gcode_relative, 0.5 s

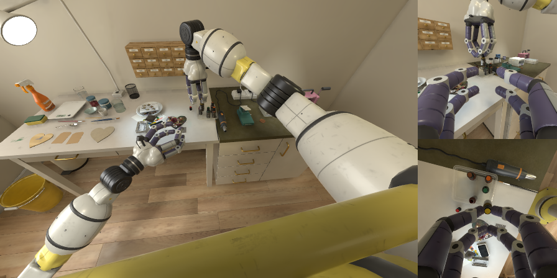R 918 -112 166, 2 -1 -100, -99 -13 -2, 13, tips 30 -18 234, 29 20 233, -29 10 233, -29 -9 233. L 715 42 112, 68 -73 0, -73 -68 0, 46, tips 29 36 235, 29 -36 234, -29 -36 234, -29 35 234. Camera 149 -17 632, 67 -15 -73, -21 -98 0

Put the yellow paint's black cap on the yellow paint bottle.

T1 G91 G1 X-38.1 Y-9.7 Z32.3 A-0.1 B0.3 C53.3 S0.0
T1 M100 (thumb) 0.1 0.7 -1.2
T1 M100 (index) 1.0 0.9 0.5
T2 G91 G1 X0.5 Y-0.7 Z-0.1 A0.0 B0.0 C0.0 S46.0
